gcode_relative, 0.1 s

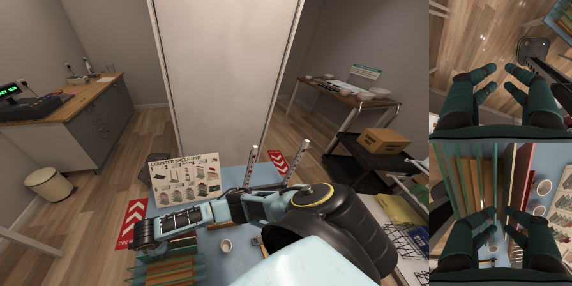R 388 -10 928, 11 -8 -99, 88 -46 13, 12, tips 18 -14 131, 19 14 131, -19 14 131, -19 -14 131. L 205 501 1225, 0 0 -100, 0 -100 0, 12, tips 19 15 131, 19 -14 131, -19 -14 131, -19 14 131. Base. Head -40 40. Camera 117 -52 1628, 59 -49 -64, -64 -77 0

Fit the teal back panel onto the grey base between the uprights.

T1 G91 G1 X0.1 Y0.5 Z-0.3 A0.2 B0.1 C0.0 S12.4
T2 G91 G1 X0.0 Y0.0 Z0.0 A0.0 B0.0 C0.0 S12.6
